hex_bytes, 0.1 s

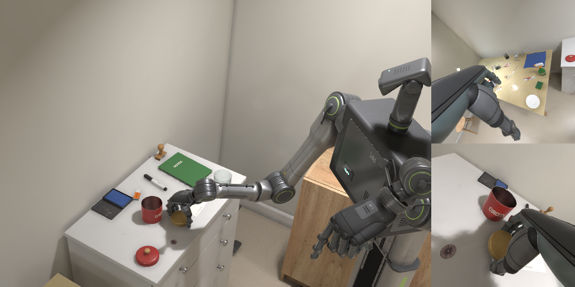R -42 1498 1451, 1 100 -1, -74 1 67, 82, tips 18 5 148, 25 105 149, 5 105 149, -15 105 145, -33 108 129. L 353 867 766, 0 100 0, 97 0 26, 83, tips 18 13 147, 18 -124 147, 7 -52 88, -12 -47 79, -25 -47 71. Camera 1521, 4 60 80, 100 -7 0

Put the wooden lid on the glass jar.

8008008008008008005868008008007FF7DB8008007F08008007EF8008007EB7FF800800800800800800458800800800800800800800800800800800800800800800
